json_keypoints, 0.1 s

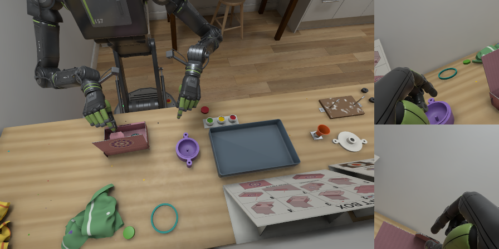R 542 -2 179, 65 34 -68, 71 4 70, 3, tips 15 34 124, 16 60 125, 7 44 74, -10 41 66, -21 39 59. L 476 231 142, 34 -39 -85, -92 5 -39, 40, tips 15 -9 124, 14 -85 125, 6 -44 74, -10 -40 66, -21 -39 60. Base. Camera 903 205 749, -51 7 -86, 14 99 0
{"right": {"points": [464.4, -42.2, 260.7, 533.8, -2.3, 170.6, 550.4, -1.3, 186.8], "thumb": [14.9, 33.7, 124.1], "index": [15.8, 60.0, 125.2], "middle": [6.5, 43.9, 74.3], "ring": [-9.9, 40.6, 65.5], "little": [-21.5, 39.4, 59.4]}, "left": {"points": [434.9, 277.8, 244.7, 448.3, 232.3, 130.5, 503.7, 229.4, 154.0], "thumb": [15.1, -8.9, 124.4], "index": [14.5, -84.8, 125.3], "middle": [6.1, -43.5, 74.2], "ring": [-9.6, -40.2, 65.6], "little": [-21.0, -38.8, 59.7]}, "base": [0.0, 0.0, 0.000]}

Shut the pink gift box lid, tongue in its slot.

{"right": {"points": [468.3, -42.4, 264.5, 534.7, -2.3, 172.2, 551.7, -1.3, 187.8], "thumb": [14.9, 34.7, 124.1], "index": [15.8, 59.2, 125.2], "middle": [6.5, 43.5, 73.9], "ring": [-9.9, 40.6, 65.4], "little": [-21.3, 39.4, 59.1]}, "left": {"points": [434.7, 277.7, 244.8, 448.2, 232.2, 130.6, 503.4, 229.3, 154.0], "thumb": [15.1, -9.0, 124.4], "index": [14.5, -85.5, 125.3], "middle": [6.1, -43.5, 74.3], "ring": [-9.7, -40.2, 65.2], "little": [-20.8, -38.8, 59.7]}}
